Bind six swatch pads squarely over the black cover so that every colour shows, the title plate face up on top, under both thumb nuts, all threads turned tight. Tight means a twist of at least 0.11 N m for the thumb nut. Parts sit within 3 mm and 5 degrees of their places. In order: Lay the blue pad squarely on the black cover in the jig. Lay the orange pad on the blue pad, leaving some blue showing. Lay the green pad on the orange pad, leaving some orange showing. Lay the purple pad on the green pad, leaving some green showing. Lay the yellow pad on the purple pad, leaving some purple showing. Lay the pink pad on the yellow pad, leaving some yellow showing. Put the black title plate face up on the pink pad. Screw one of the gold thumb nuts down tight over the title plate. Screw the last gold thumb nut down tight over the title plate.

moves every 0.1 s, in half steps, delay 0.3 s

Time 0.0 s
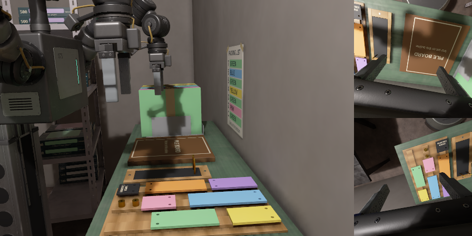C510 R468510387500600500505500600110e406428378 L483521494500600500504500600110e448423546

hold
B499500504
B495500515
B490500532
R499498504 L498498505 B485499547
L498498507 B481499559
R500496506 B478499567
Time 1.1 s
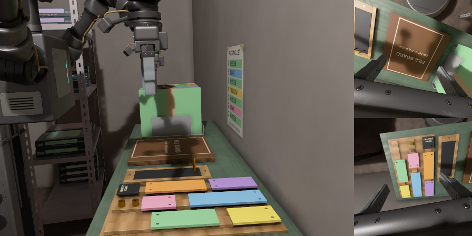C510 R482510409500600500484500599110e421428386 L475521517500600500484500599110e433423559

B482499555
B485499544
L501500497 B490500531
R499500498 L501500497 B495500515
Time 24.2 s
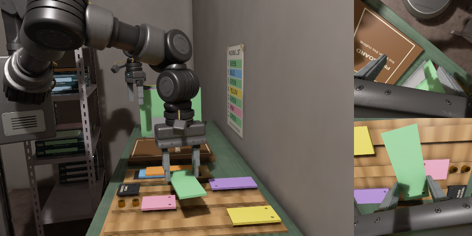C510 R497562409500600500401500488057e445472384 L456536544500600500457500591110e401438574

R511500532500590500500
R511500532502590499500
R512498534502590499500
R512500534500588500500
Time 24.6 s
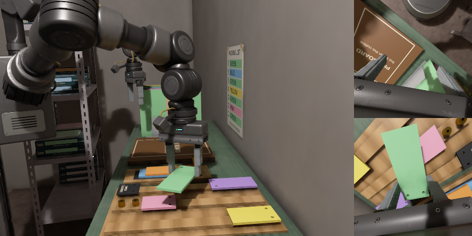C510 R499563416500600500412500547057e449472387 L456536544500600500457500591110e401438574

R514500540500588500500
R515500543500582500500
R512500542500558500500
R510500537500530500500
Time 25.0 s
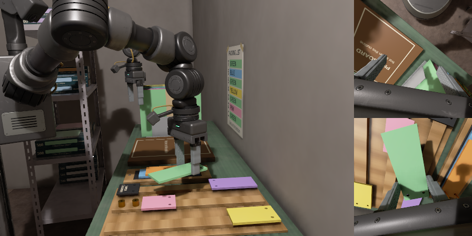C510 R501563422500600500456500590057e453472391 L456536544500600500457500591110e401438574

R505500521
R503498508502502499500
hold
hold
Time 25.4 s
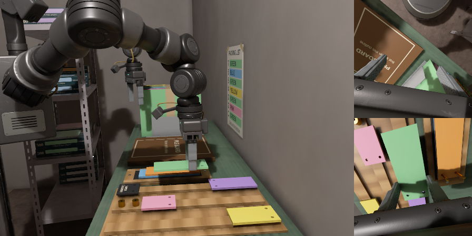C510 R504563430500600500497500600057e458471397 L456536544500600500457500591110e401438574

hold
R498500511
R496500525
R492500549
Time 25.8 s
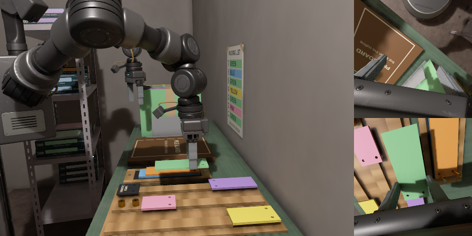C510 R505563431500600500498500600057e458471397 L456536544500600500457500591110e401438574

R488500570
R486500581
R487500579
R489500561
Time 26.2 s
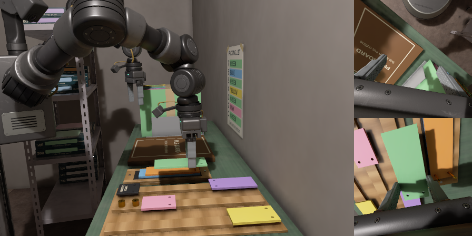C510 R504563436500600500498500600057e459470400 L456536544500600500457500591110e401438574

R492502539
R496504518
R498508507500502500500
R501512502
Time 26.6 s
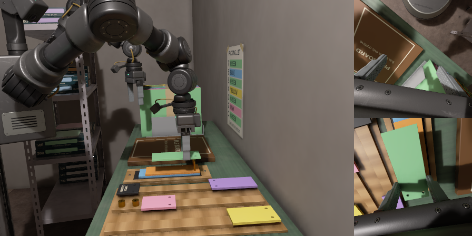C510 R501563451500600500498500600057e464467409 L456536544500600500457500591110e401438574

R500514500
R500518500
R500520500
R500526500
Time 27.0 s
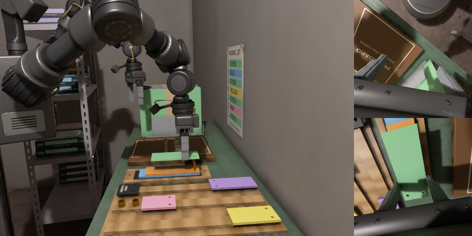C510 R501565453500600500498500600057e466467411 L456536544500600500458500591110e401438574

R500530500
R498530501
R500522500500500500511
R499512498
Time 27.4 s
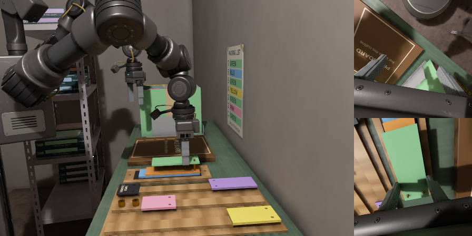C510 R501569454500600500498500600057e467469411 L456536544500600500457500591110e401438574

hold
hold
hold
hold
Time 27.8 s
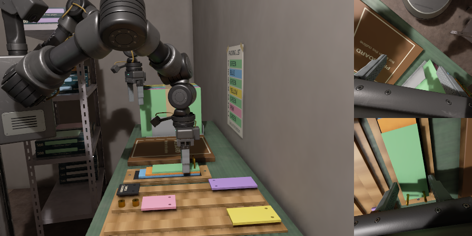C510 R501574453500600500498500600068e469472412 L456536544500600500457500591110e401438574

R501486502
R500468500
R508448493e486482490
R521438480
R548454456
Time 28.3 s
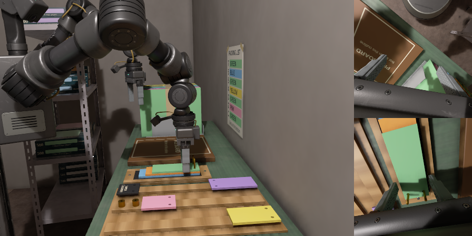C510 R501572453500600500498500600068e468472412 L456536544500600500457500591110e401438574

R570478434
R585498420
R586506419
R580518426
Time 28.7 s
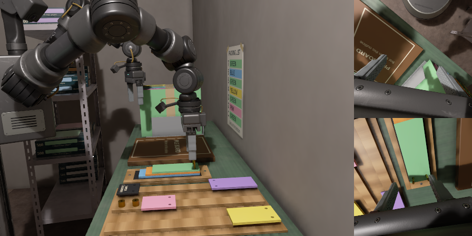C510 R507562448500600500498500600068e465468409 L456536544500600500457500591110e402438574

R569528436
R543536460
R523536480
R506522494
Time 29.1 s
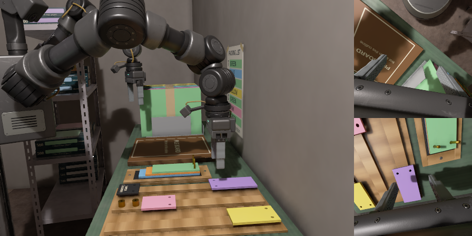C510 R524564432499600500499500600068e468471412 L456536544500600500457500591110e402438574

hold
R498500501
hold
hold
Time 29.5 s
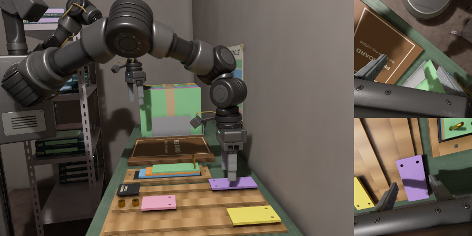C510 R529570428500600500498500600068e471475414 L456536544500600500457500591110e401438574

R500506500
R500514500
R499524503
R501528502
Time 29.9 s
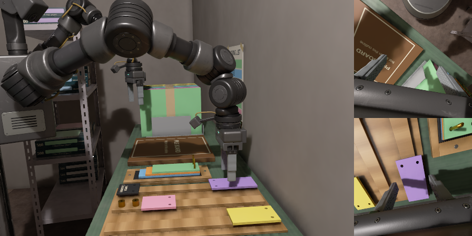C510 R528570428500600500498500600068e471475414 L456536544500600500457500591110e402438574

R500526500
R500518500500500500460
R499510503500500500460
R499504503500500500460
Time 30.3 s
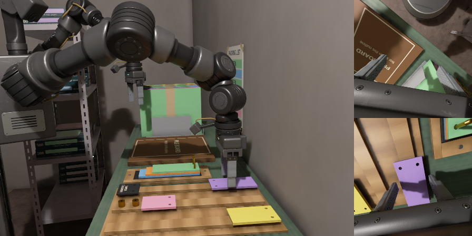C510 R528575428500600500498500600068e472478414 L456536544500600500457500591110e402438574

R500500500500500500460
R500498500500500500490
R500486500500500500490
R498470501500500500490
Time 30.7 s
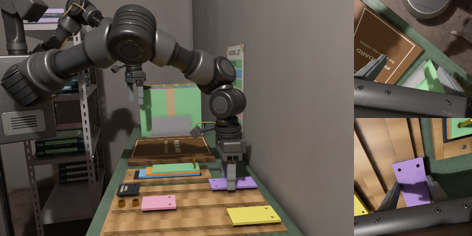C510 R528577428500600500498500600057e473479414 L456536544500600500457500591110e402438574

R494444502500498500500
R489430504500492500500
R483438506500466500500
R477460506500438500500
R477480506500420500500
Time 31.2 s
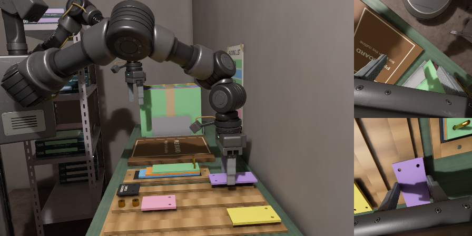C510 R528571428500600500498500600057e471476414 L456536544500600500457500591110e402438574

R479494505498414501500
R479498505498412501500
R479500505500412500500
R479500505501414502500
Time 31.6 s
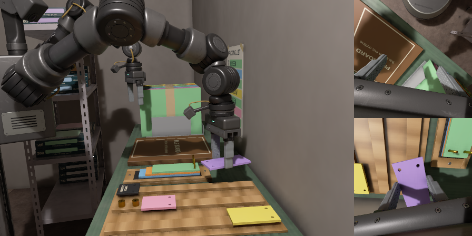C510 R524562429500600500462500593057e467468412 L456536544500600500457500591110e402438574

R479500505500412500500
R479500507500412500500
R479500507500412500500
R479500505500412500500
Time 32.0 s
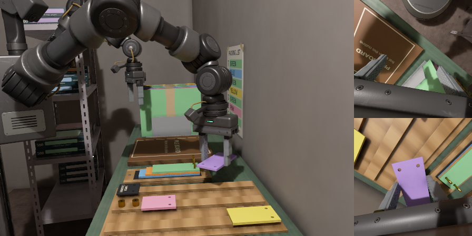C510 R520562430500600500416500555057e465464413 L456536544500600500457500591110e402438574

R479500505500414500500
R479500505500412500500
R479498505500412500500
R479500505500412500500
